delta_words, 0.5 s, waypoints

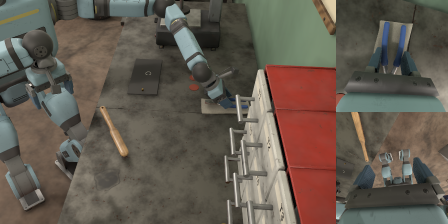R -337 661 769, 0 100 0, -76 0 -65, 94. L 244 915 1040, 64 77 -3, -5 0 -100, 48. Camera 951, 0 69 73, 100 -1 0

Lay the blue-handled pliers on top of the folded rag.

R left 1 L left 1 down 9 tipaway 0 close 10
